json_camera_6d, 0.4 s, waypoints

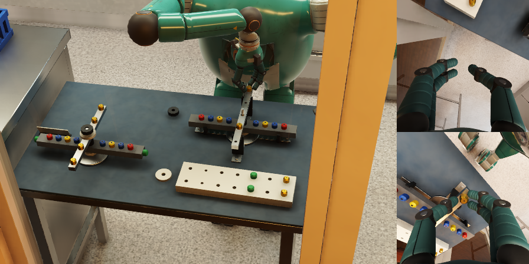R 153 -141 1964, 4 75 66, 81 -41 42, 17, tips 0 -17 145, 12 17 146, -12 16 146. L 369 31 1680, 3 77 64, -16 -63 76, 19, tips 0 19 145, 12 -17 147, -12 -17 146. Base. Camera 1303, -4 -75 -66
{"right": {"position": [0.153, -0.141, 1.964], "rotation": [-0.583, -0.521, 0.624, 0.812, -0.410, 0.416], "gripper": 0.017, "thumb": [0.000, -0.017, 0.145], "index": [0.012, 0.017, 0.146], "middle": [-0.012, 0.016, 0.146]}, "left": {"position": [0.369, 0.031, 1.680], "rotation": [-0.987, 0.118, -0.104, -0.156, -0.627, 0.763], "gripper": 0.019, "thumb": [0.000, 0.019, 0.145], "index": [0.012, -0.017, 0.147], "middle": [-0.012, -0.017, 0.146]}, "base": [0.000, 0.000, 0.000]}

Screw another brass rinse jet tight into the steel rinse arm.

{"right": {"position": [0.154, -0.141, 1.964], "rotation": [-0.998, -0.007, 0.062, 0.052, -0.663, 0.747], "gripper": 0.016, "thumb": [0.000, -0.017, 0.145], "index": [0.012, 0.016, 0.146], "middle": [-0.012, 0.016, 0.146]}, "left": {"position": [0.369, 0.031, 1.680], "rotation": [-0.988, 0.118, -0.104, -0.156, -0.627, 0.763], "gripper": 0.019, "thumb": [0.000, 0.018, 0.145], "index": [0.012, -0.017, 0.147], "middle": [-0.012, -0.017, 0.146]}, "base": [0.000, 0.000, 0.000]}
